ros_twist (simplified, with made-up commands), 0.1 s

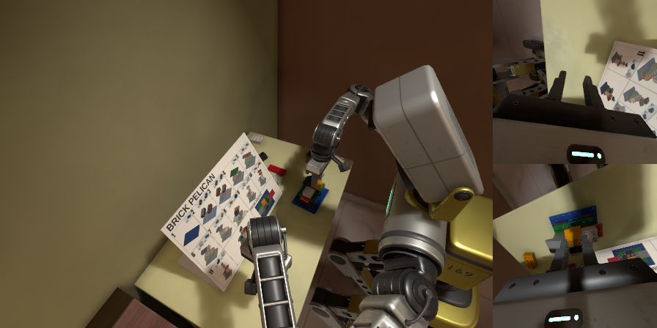R 326 -108 115, 1 0 -100, 11 99 0, 24. L 329 280 171, 0 0 -100, 99 -10 0, 33. Base. Camera 206 495 851, 38 -56 -73, -87 -49 -8

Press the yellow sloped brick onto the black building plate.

right_twist: {linear: {x: 0.001, y: 0.001, z: -0.020}, angular: {x: -0.05, y: 0.04, z: 0.00}}
right_gripper: {position: 0.000}
left_twist: {linear: {x: 0.000, y: 0.000, z: 0.000}, angular: {x: 0.00, y: 0.00, z: 0.00}}
left_gripper: {position: 0.033}
cmd_vel: {linear: {x: 0.000, y: 0.000}, angular: {z: 0.00}}
